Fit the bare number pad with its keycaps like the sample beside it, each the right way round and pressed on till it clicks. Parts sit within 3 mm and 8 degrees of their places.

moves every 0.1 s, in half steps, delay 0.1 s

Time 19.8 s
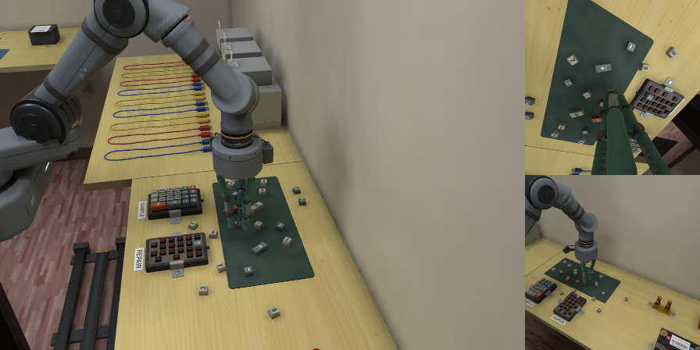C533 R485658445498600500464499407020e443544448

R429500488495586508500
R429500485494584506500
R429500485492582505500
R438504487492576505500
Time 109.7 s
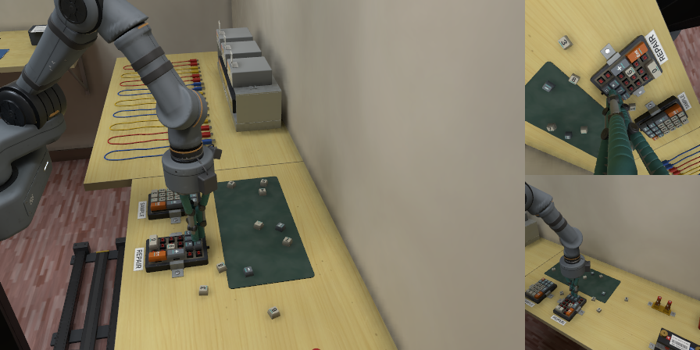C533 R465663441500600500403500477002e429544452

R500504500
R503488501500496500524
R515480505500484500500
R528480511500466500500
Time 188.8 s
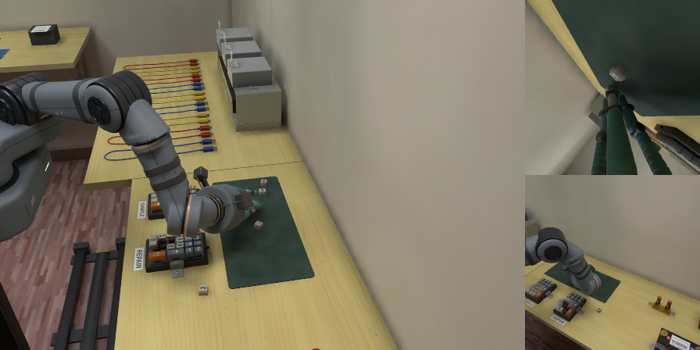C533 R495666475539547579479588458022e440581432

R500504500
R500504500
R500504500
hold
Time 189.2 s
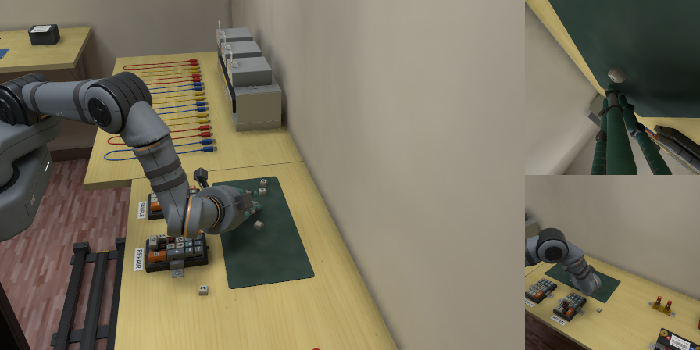C533 R495667475539547579479588458022e440582432

R500504500
hold
R500500500
hold
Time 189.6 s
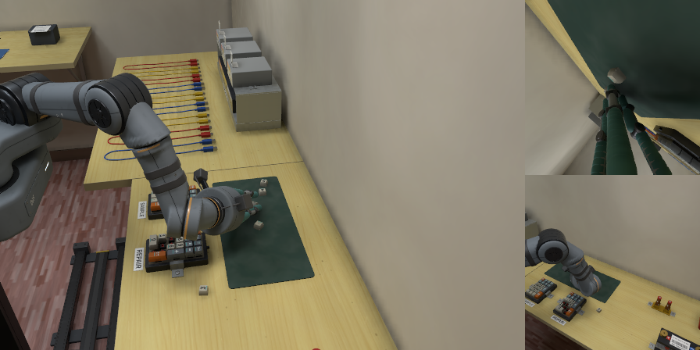C533 R495667475539546579479589458022e440582431

hold
hold
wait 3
R500500500500500500510
R500500500500500500505
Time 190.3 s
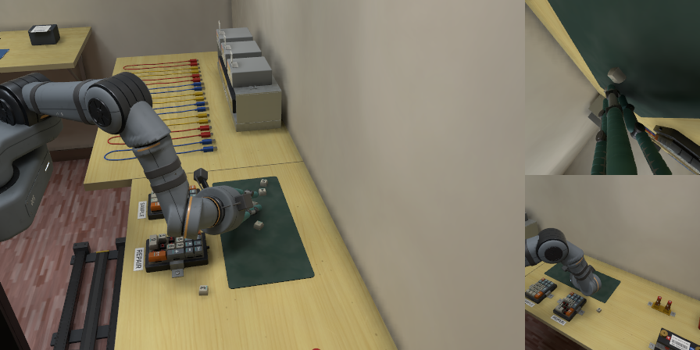C533 R495667475539547579479588458023e440582432

hold
hold
R500500500500500500504
R500498500
R500494500
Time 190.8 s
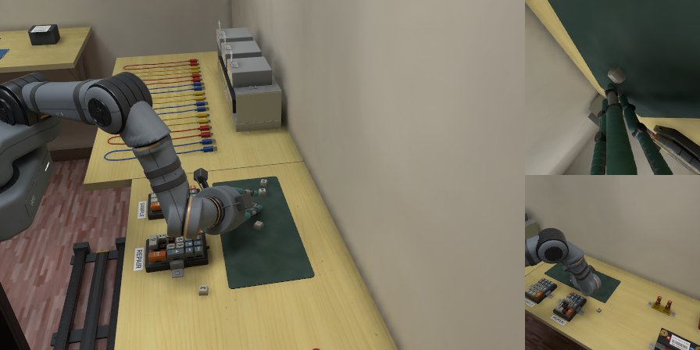C533 R495667475539547579479588458028e440582432

R500490500492500503500
R501488502482500509500
R500490504470500516500
R502492506457498522500
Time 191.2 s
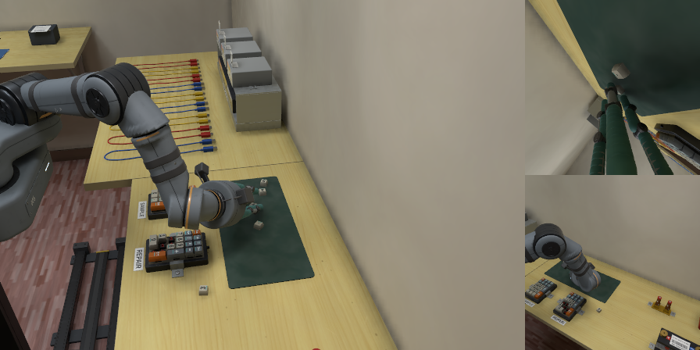C533 R495665475537556574475583450031e438573437

R502494506446498527500
R503494505441500530500
R503494505441502530500
R505496504442500527500
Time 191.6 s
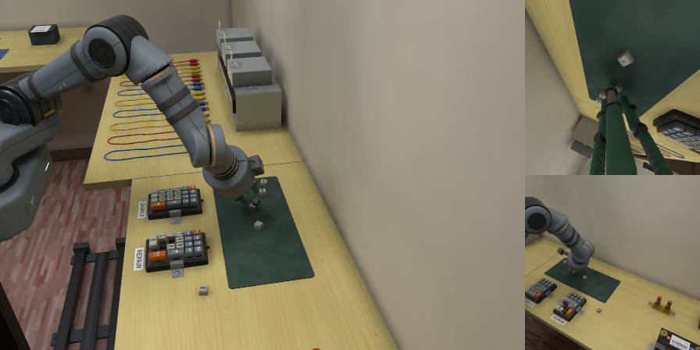C533 R495664477521586546462551423031e439557455

R507498503445500525500
R507500503448500523500
R504500500461500517500
R502500499474502512500
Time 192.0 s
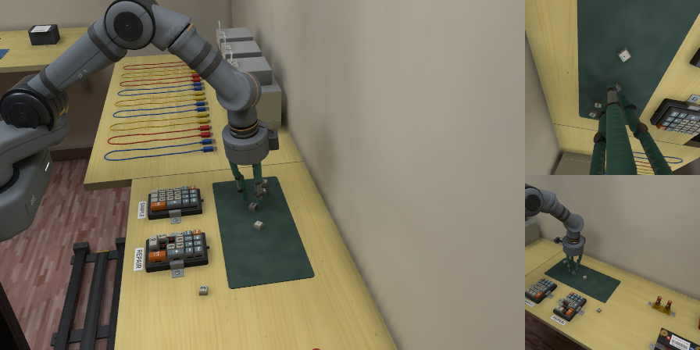C533 R496663478504599509457510410031e445556469

R501500497485502507500
R499502498
hold
hold
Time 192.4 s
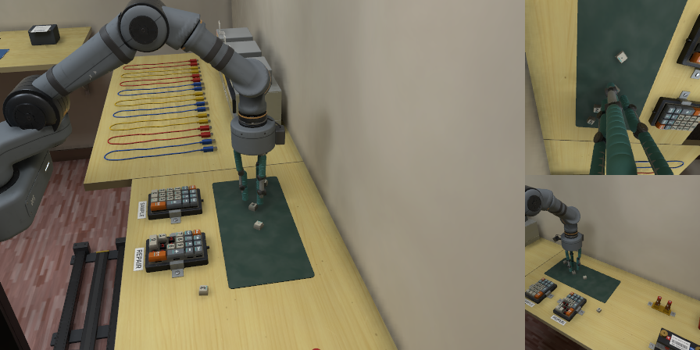C533 R496663478500600500456500410031e446558471

hold
R498502497
R494504494
R493506493502498499500
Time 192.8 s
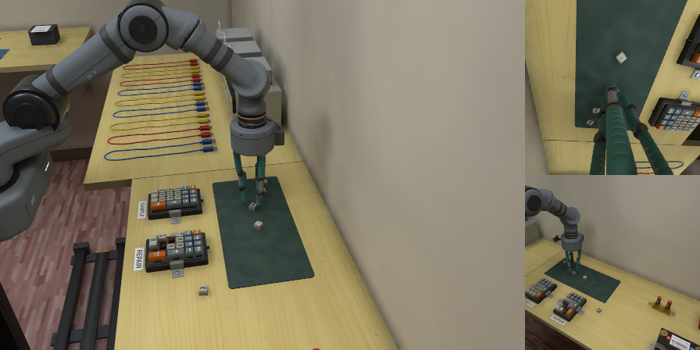C533 R495664477500600500456500410031e446558471

R494506494
hold
R500502500
hold
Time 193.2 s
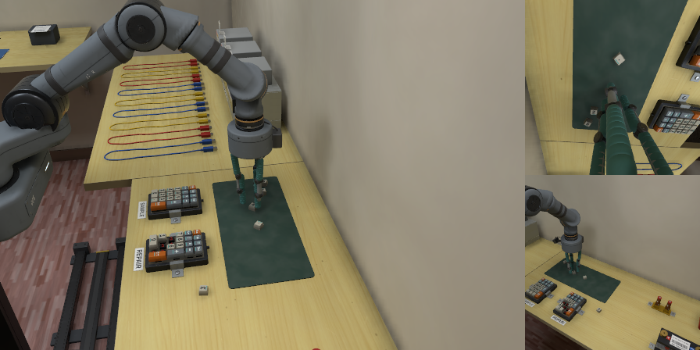C533 R495664476501600501457501410031e446558470

hold
R500508500
R500514500501502502500
R501516502
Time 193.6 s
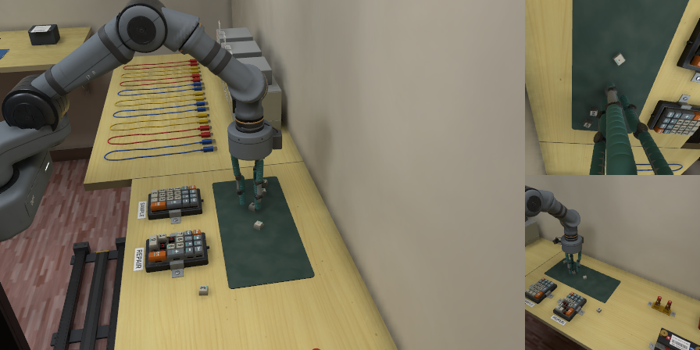C533 R495666476500600501456501410031e446559470

R501514502500500500500
R500510500
R499504498500500500486
hold
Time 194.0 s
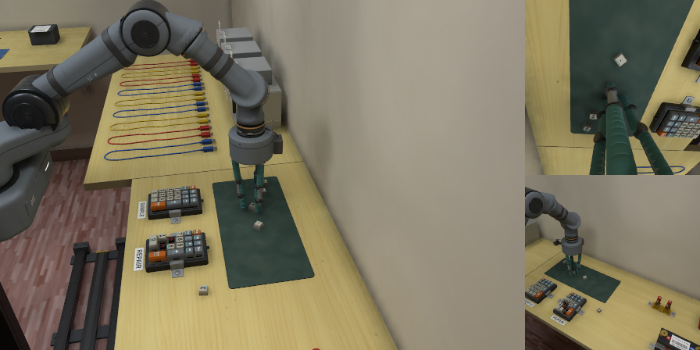C533 R495668477500600501456501410029e447560470

R500500500
hold
hold
hold
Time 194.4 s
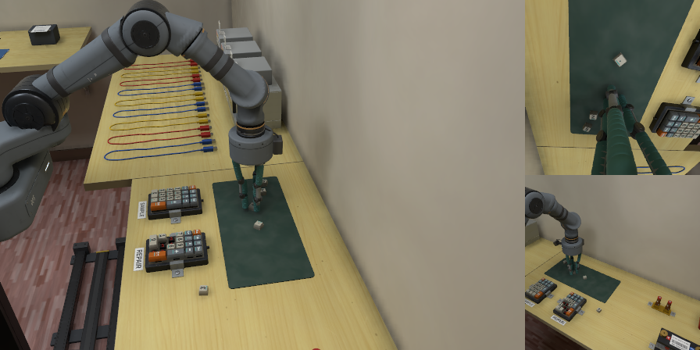C533 R495668477500600501456501410020e447560470

R500496500
R500482500
R496466498
R483456487498510501500
R464456473498522501500
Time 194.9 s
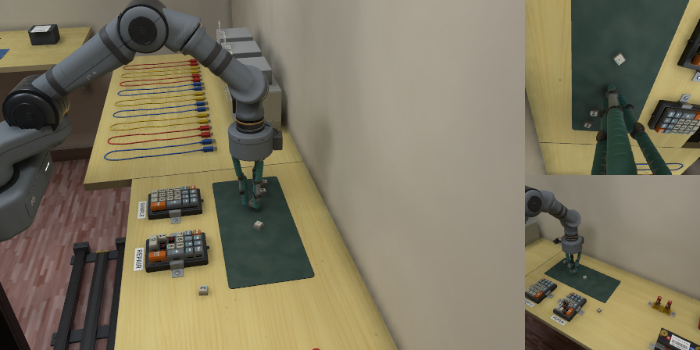C533 R494663476500600501455501411020e444556470

R437470452500538500500
R416486437501550502500e435460475
R407496431499554503500
R404500430498554504500
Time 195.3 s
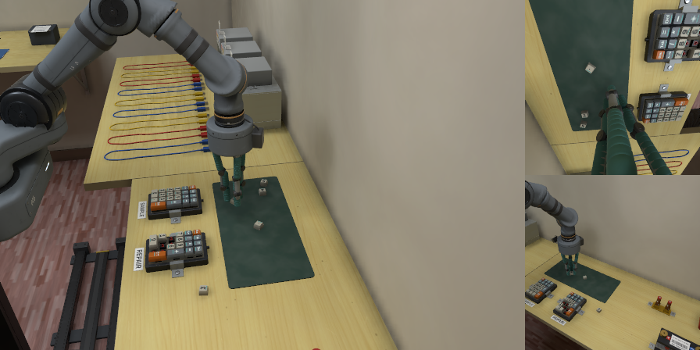C533 R479658465501600502430502429020e431546464

R407502431499556503500
R407502431499556503500
R416504437497550502500
R430506449497540502500
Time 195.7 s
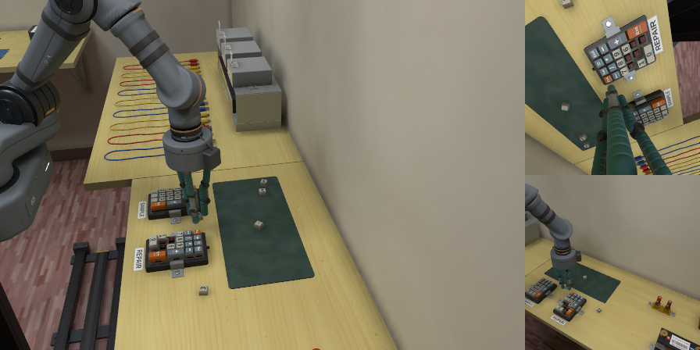C533 R459658449501600501407501463020e419540458

R452508464499528503500
R473510479499516503500
R489506490498508501500
hold
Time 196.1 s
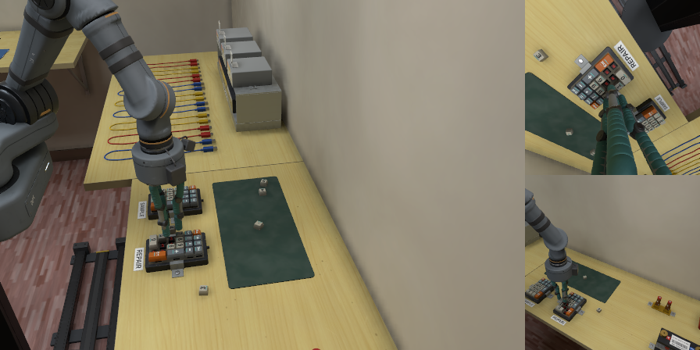C533 R450659443500600501402500481020e416539455

hold
hold
hold
hold
R500504500
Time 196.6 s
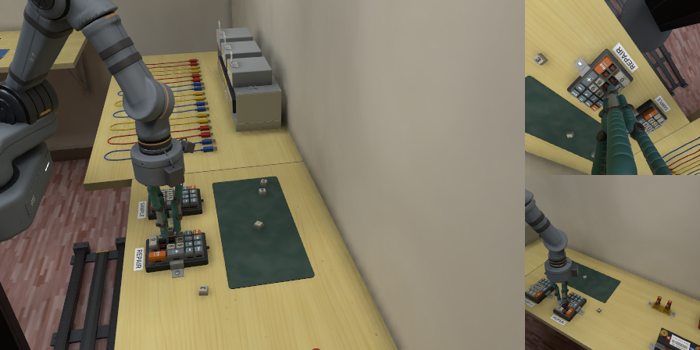C533 R450659443500600500402500482020e416539455

R502506499
R502510499503500501500
R500512500
R500510500
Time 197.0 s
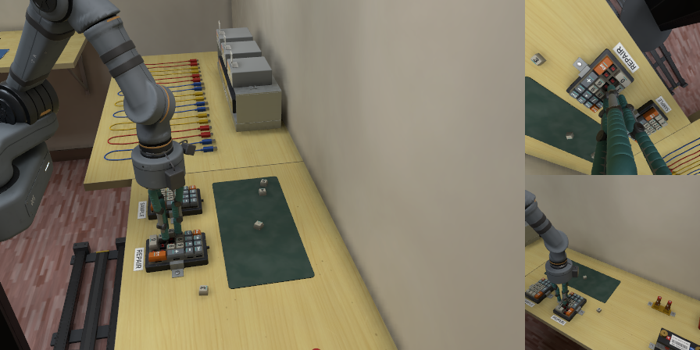C533 R450662443500600501402500482020e417540454

hold
hold
R500502500498500501510
hold
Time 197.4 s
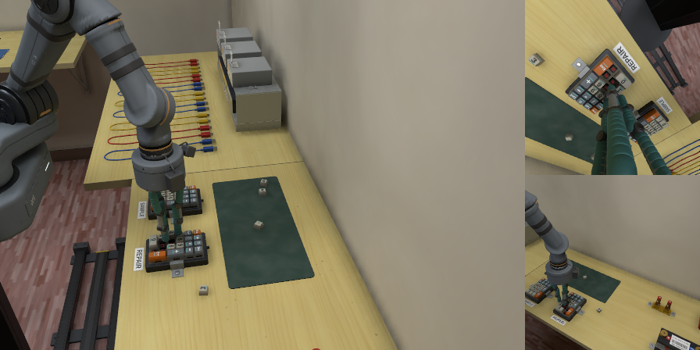C533 R450662443500600501402500482021e418540454

R500500500500500500503
R500498500
R500496500
hold
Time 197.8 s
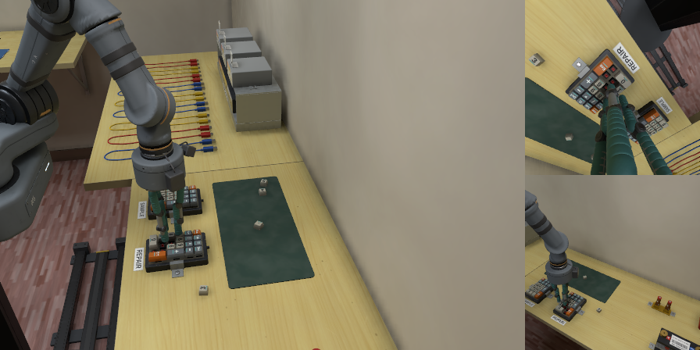C533 R450662443500600501402500482024e417540454

hold
hold
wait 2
R500500500500500500482
hold
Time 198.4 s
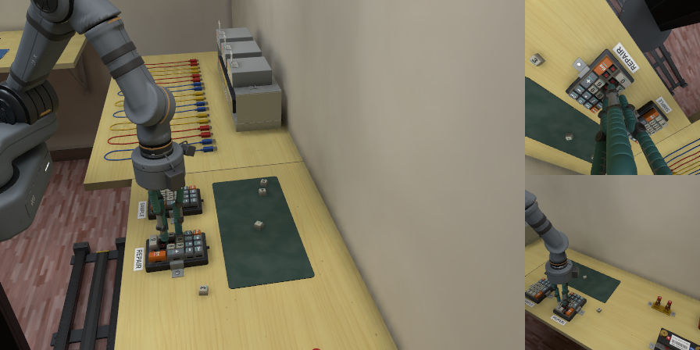C533 R450661443500600501402500482023e417540454

hold
hold
hold
hold
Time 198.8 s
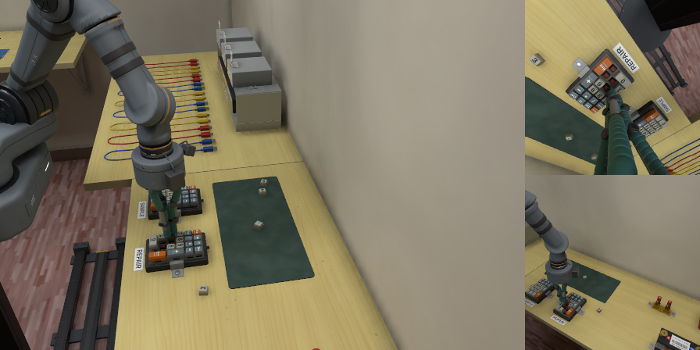C533 R450661443500600501402500482003e417540454

R501502502
R503506501
R503510501499500498500
R502514499
R498516501
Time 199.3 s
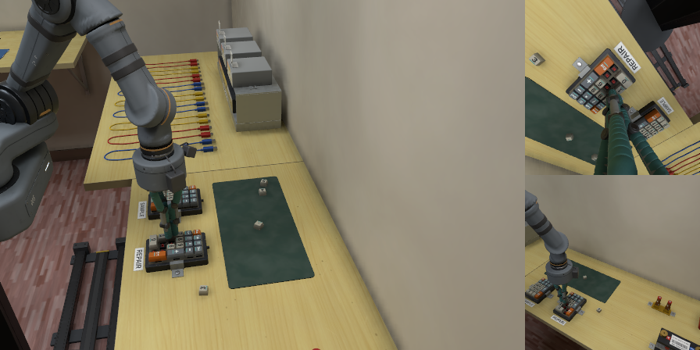C533 R450662443501600500402501482002e418541454

R500520500
R500520500
hold
hold
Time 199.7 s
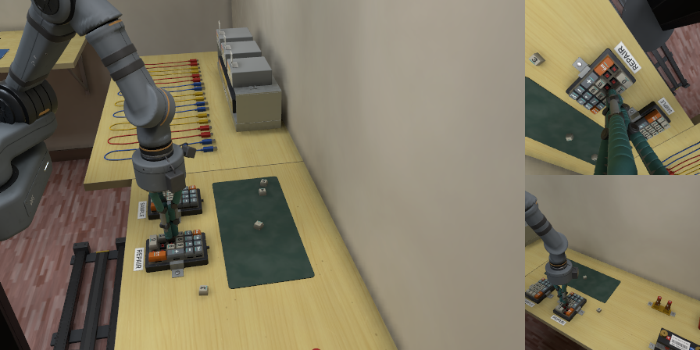C533 R450663443501600500402501482002e418541454

R500504500
R502488503501500502524
R514480515500498500500
R527482532
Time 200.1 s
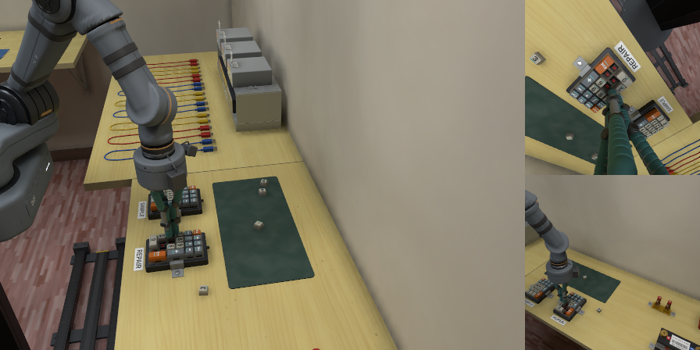C533 R452660444500600501402500481008e417540455

R546492558500496500500
R566498579500496500500
R576500587500496500500
R574500588500494500500
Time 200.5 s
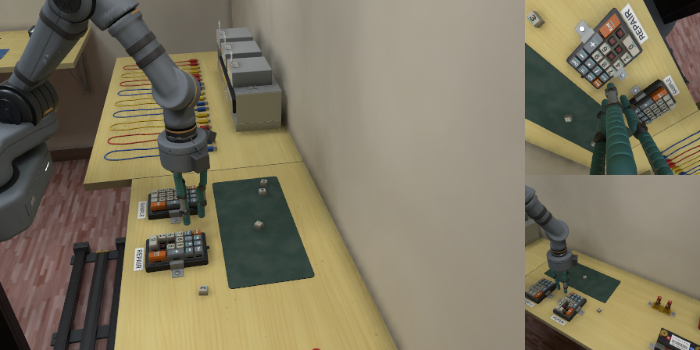C533 R465659460500600500402500479030e424543464

R573500586502494499500
R573500586502496499500
R573500586502496499500
R575502585501494497500
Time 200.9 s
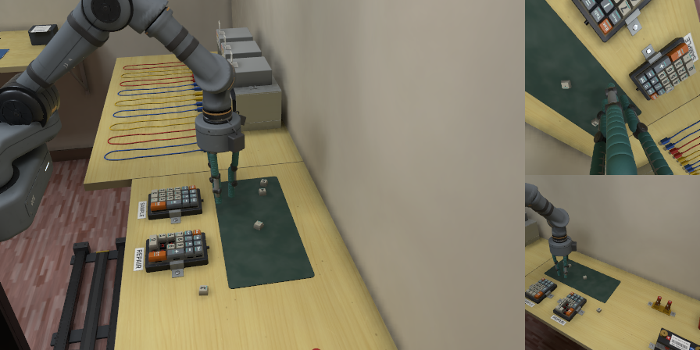C533 R480659479499600499403499475030e434550474

R576508587502494496500
R572514584503494498500
R567520576
R558522562502496499500
